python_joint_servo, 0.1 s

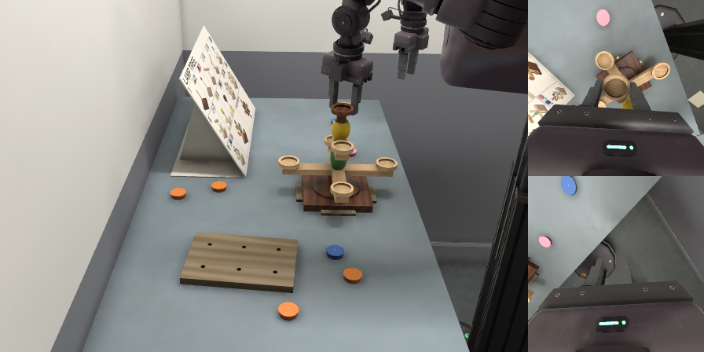R joints 80 118 -101 133 -72 -10 -51, 215 -430 172, 0 0 -100, -42 -91 0, 43. L joints 106 -5 -112 103 -64 10 82, 338 -86 198, 0 0 -100, -91 42 0, 49. Torso joints 826. Base. Camera 166 1192 764, 24 -83 -51, -96 -28 1
right.servo_j([1.398, 2.052, -1.756, 2.328, -1.264, -0.170, -0.894])
right.gripper.move(0.043)
left.servo_j([1.844, -0.091, -1.948, 1.791, -1.117, 0.177, 1.436])
left.gripper.move(0.049)
torso.move(0.826)
base.move(0.000, 0.000, 0.000)

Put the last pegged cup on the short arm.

right.servo_j([1.398, 2.052, -1.756, 2.329, -1.265, -0.171, -0.893])
left.servo_j([1.840, -0.083, -1.955, 1.796, -1.112, 0.170, 1.431])
left.gripper.move(0.038)
